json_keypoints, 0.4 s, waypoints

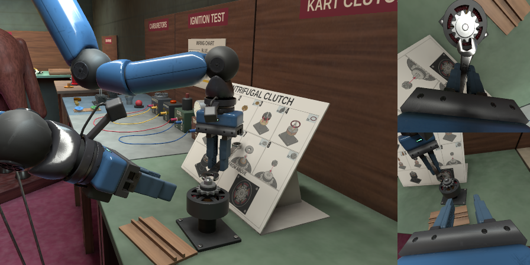R 529 -25 1006, 54 69 -48, 79 -62 0, 44. L 572 211 969, 0 0 -100, -99 16 0, 18. Base. Camera 744 -508 1234, -28 93 -25, 96 30 2
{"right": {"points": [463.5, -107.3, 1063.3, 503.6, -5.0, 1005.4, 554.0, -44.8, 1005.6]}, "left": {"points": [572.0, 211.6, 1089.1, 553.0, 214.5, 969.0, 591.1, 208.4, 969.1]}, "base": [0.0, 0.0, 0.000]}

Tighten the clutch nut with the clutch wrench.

{"right": {"points": [463.7, -106.9, 1065.4, 503.3, -5.1, 1006.2, 553.5, -45.0, 1005.9]}, "left": {"points": [572.3, 204.6, 1089.9, 558.6, 206.5, 970.0, 584.2, 202.9, 969.8]}, "base": [-0.1, -0.1, 0.000]}
